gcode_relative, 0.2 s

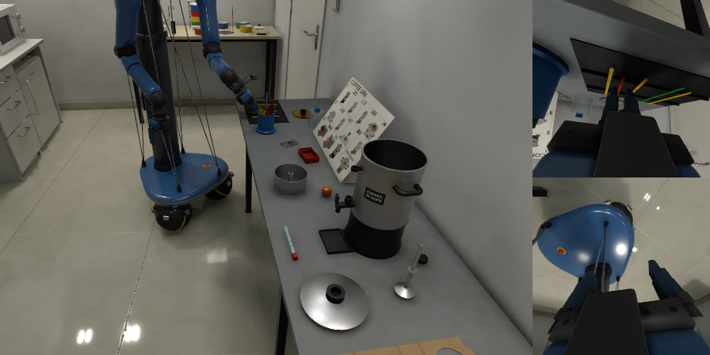R 136 -225 636, -15 3 -99, -9 -100 -2, 94. L 525 80 805, 40 50 -77, -78 63 0, 14. Base. Camera 1500 -1276 1520, -46 69 -56, 82 57 3

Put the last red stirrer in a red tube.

T2 G91 G1 X0.0 Y-0.1 Z-12.7
